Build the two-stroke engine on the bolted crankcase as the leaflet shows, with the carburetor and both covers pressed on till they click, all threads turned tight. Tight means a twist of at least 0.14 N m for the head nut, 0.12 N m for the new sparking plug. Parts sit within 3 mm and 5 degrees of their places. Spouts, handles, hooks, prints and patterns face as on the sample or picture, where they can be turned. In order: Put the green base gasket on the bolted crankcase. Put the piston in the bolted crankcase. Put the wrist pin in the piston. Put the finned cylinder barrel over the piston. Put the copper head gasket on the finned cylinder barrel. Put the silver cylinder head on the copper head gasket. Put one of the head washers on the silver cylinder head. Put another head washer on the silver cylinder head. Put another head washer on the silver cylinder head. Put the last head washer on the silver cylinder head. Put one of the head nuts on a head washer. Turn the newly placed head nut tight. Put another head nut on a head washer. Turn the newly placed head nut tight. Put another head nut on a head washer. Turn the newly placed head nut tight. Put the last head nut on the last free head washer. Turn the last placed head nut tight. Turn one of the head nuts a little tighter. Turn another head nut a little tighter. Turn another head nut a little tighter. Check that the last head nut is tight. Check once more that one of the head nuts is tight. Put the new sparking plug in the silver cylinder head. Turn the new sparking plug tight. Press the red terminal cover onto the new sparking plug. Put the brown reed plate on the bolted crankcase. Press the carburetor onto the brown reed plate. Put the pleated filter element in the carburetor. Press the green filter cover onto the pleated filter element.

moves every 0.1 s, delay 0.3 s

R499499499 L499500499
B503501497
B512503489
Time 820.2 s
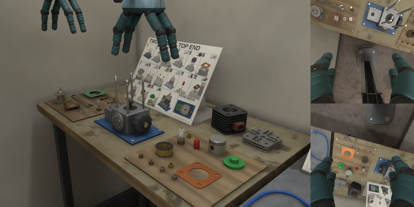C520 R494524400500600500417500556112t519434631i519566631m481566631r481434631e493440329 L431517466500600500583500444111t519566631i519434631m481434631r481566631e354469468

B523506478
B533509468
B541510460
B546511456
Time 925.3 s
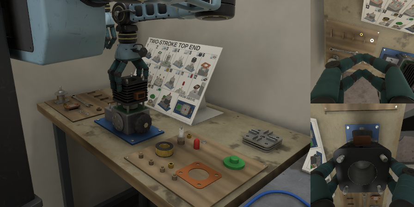C520 R479562471501600500424501435086t519450631i519551631m481551631r481450631e534497419 L449541534500600500579500439000t518506628i519496628m481495627r481506628e377480507

R500507498i499456494m499456494r499542494 Lt500499499i500501499m500501499r500499499
R500507498i499456494m499456494r499542494 Lt500490495i500514493m500514492r500486492
R500507498i499456494m499456494r499542494 Lt500483491i500524485m500525484r500475484
R500508498i499456494m499456494r499542494 Lm500523486r500477486
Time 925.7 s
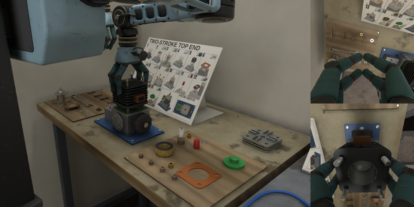C520 R479565471501600500424501435086t519450631i519551631m481551631r481450631e534498419 L449541534500600500579500439000t518509630i519493629m481492629r481508629e377480507

R500508498i499456494m499456494r499542494 Lt500492496i500513493m500513493r500487493
R500507498i499456494m499456494r499542494 Lt500499500i500503499m500504499r500496499
R500505499i499456494m499456494r499542494 Lt500503502i500496502m500497502r500503502
R500504499i499456494m499456494r499542494 Lt500503501r500503501
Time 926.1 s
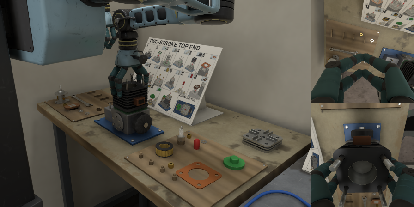C520 R479567471501600500424501435086t519450631i519551631m481551631r481450631e534499419 L449541534500600500579500439000t518506628i519496627m481495627r481505628e377480507

R500503498i498456494m498456494r499542494
R500504498i498456494m498456494r498542494 Lt500494497i500508496m500509496r500491496
R500505498i498456494m498456494r498542494 Lt500486493i500520488m500520488r500479488
R500506498i498456494m498456494r498543494 Lt500483491i500525484m500525483r500474484
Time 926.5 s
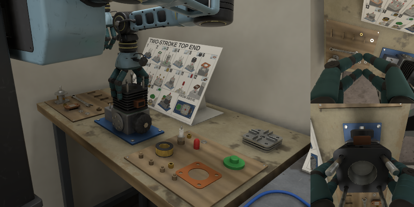C520 R479569471501600500424500435086t519450631i519551631m481551631r481450631e533500419 L449541534500600500579500439000t518509630i519493629m481493629r481508629e377480507

R500508498i498456494m498456494r498543494 Lt500489494i500517490m500518489r500482489
R500509498i498456494m498456494r498543494 Lt500496498i500508496m500509495r500491495
R500510498 Lt500502501i500498501m500499500r500501500
R500511498 Lt500503501i500496501m500497501r500503501
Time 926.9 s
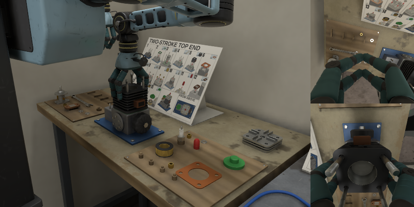C520 R479569471500600500424500435086t519450631i519551631m481551631r481450631e533500419 L449541534500600500579500439000t518506628i519496628m481495628r481505628e377480507

R500497499
Lt500501501
Li500500501m500501500r500499500
Lt500499500i500501500m500502500r500498500
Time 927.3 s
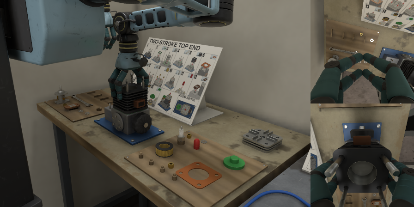C520 R479569471500600500424500435086t519449631i519551631m481551631r481449631e533501419 L449541534500600500579500439000t518509629i519493629m481493629r481508629e378480507

Lt500498500i500502500m500503500r500497500
Lt500498500i500502500
R500496498 Lt500495499i500507498m500507498r500493498
Lt500488494i500518491m500518490r500482490
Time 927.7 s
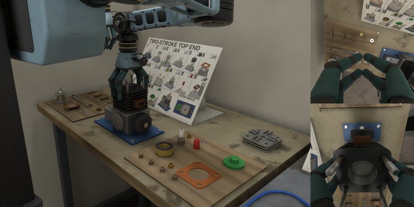C520 R479569471500600500424500435086t519449631i519551631m481551631r481450631e533500419 L449541534500600500579500439000t518509630i519493629m481493629r481508629e377480507

Lt500482489i500526483m500527482r500473482
Lt500483490r500475483
Lt500485491i500523484m500524483
R500500498t500517501i500475500m500475500r500525500 Lt500490494i500516489m500517489r500483489
Rt500502500i500498500m500498500r500502500 Lt500496498i500507496m500508495r500492495
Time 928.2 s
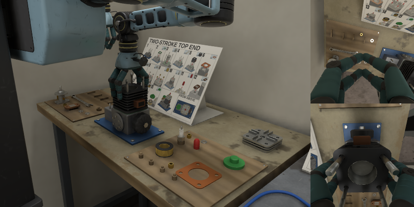C520 R479569471500600500424500435086t519449631i519551631m481551631r481449631e533500419 L449541534500600500579500439000t518506629i519496628m481495629r481505629e377480507

Rt500498500i500502500m500502500r500498500 Lt500503501i500497501m500498500r500502500
Rt500496500i500504500m500504500r500496500 Lt500503501i500497501m500498500r500502500
R500499499t500491500i500508500m500508500r500492500
Rt500491500i500508500m500508500r500491500 Lt500498499i500502498m500503498r500497498
Rt500495500i500504500m500504500r500495500 Lt500490495i500515492m500515492r500485492
Rt500500501r500499500 Lt500483490i500524484m500525484r500475484
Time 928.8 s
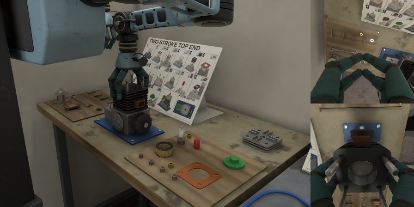C520 R479569471501600500424500435092t519446630i519554631m481554631r481446631e533500419 L449541534500600500579500439000t518509630i519494629m481493629r481508629e377480507

Lt500486492i500521487m500521486r500479486
Lt500493497i500511494m500512493r500488493
Lt500500501i500501499m500502499r500498499
Lt500503502i500496502m500497502r500503502
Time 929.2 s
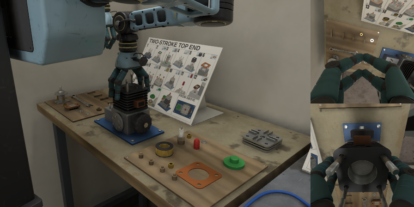C520 R479569471501600500424500435106t519439631i519561631m481561631r481439631e533500419 L449541534500600500579500439000t518506628i519496627m481495628r481505628e377480507

Lt500503501m500497501
Lr500502501
Lt500494497i500509496m500510495r500490495
Lt500485493i500520488m500521488r500479488
Lt500482491i500524484m500525484r500475484
R500500499 Lt500489495i500516491m500517490r500483490
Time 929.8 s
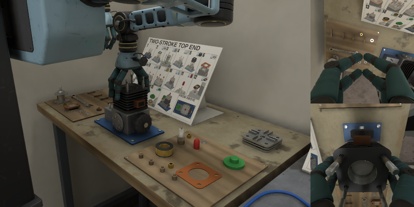C520 R479569471501600500424500435105t519440631i519560631m481561631r481440631e533500419 L449541534500600500579500439001t518510630i519493629m481492629r481508629e377480507

Lt500496498i500507496m500508496r500492496
Lt500503501i500497501m500498501r500502501
Lt500504501i500496501m500497501r500503501
Li500497501m500498501
Lt500498500i500503500m500503499r500497499
Lt500489496i500515493m500515492r500484492
